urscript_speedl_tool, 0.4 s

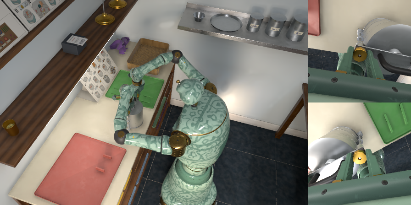R -71 1356 1251, 0 100 -1, 60 1 80, 27. L -127 1358 1093, 0 100 -1, 34 1 94, 27. Base. Camera 1556, 3 75 66, 100 -4 0

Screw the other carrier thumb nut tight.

speedl(in_tool([0.001, -0.001, 0.000, -0.01, 0.00, 0.29]), a=5) # right
rq_move(158) # right
speedl(in_tool([-0.001, 0.001, 0.000, 0.00, 0.00, 1.21]), a=5) # left
rq_move(158) # left
set_base([0.000, 0.000, 0.000])
